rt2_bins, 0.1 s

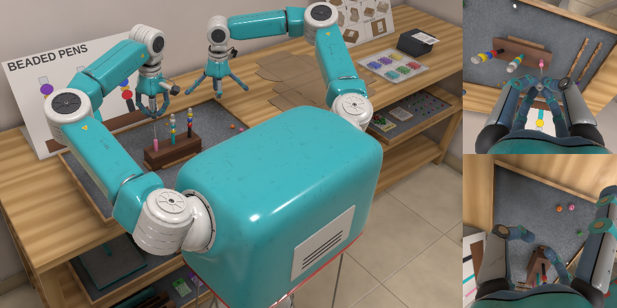R 511 -228 147, -1 -1 -100, -86 50 0, 24, tips 0 -19 111, 96 0 109, 0 18 111, -94 0 110. L 470 32 205, -1 -1 -100, -83 55 0, 11, tips 0 12 123, 12 0 124, 0 -13 124, -13 0 123. Base. Camera -418 564 930, 56 -52 -65, -65 -76 6

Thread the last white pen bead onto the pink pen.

0 128 128 128 128 128 128 207 128 128 128 128 128 128 128 128 128 128 128 128 129 129 127 128 128 128 255 128 128 128 128 128 128 128 128 128 128 128 128 128 128 128
